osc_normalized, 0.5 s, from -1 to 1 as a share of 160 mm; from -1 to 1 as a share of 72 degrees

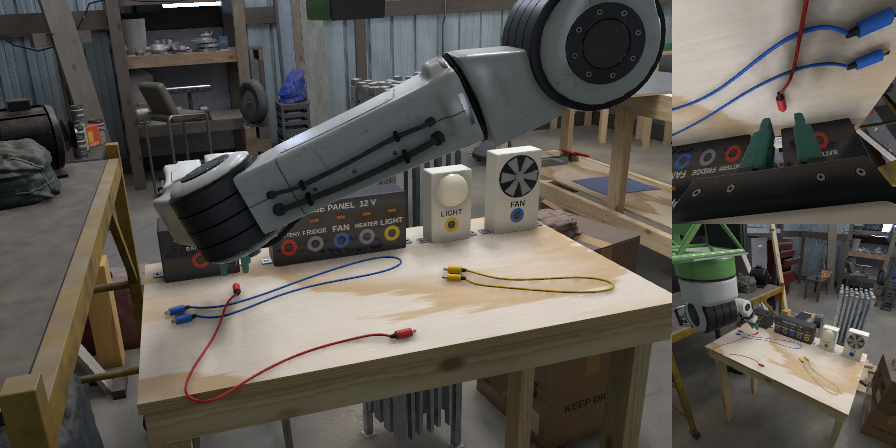R 884 290 883, 50 1 -87, -1 100 1, 28. Base. Camera -174 363 1318, 91 -23 -33, -26 -96 -5

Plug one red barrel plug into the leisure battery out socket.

[0.051, -0.001, -0.247, 0.001, 0.000, -0.014, 0.40, 0.000, 0.000, 0.000]
